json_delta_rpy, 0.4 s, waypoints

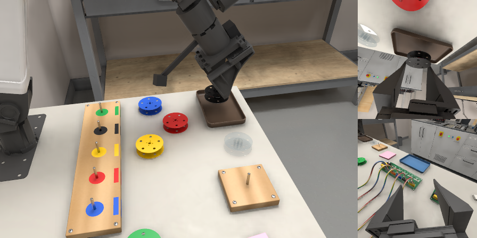R 281 -351 118, 81 48 -35, 58 -77 29, 75. L 489 339 57, 54 2 -84, -7 100 -2, 52. Camera 323 -210 413, 10 78 -61, 99 -16 -3

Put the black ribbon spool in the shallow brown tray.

{"left": {"position": {"x": 2.2, "y": 0.5, "z": -4.6}, "rotation": {"roll": -0.1, "pitch": 0.0, "yaw": 0.1}, "grip": 0.66}}
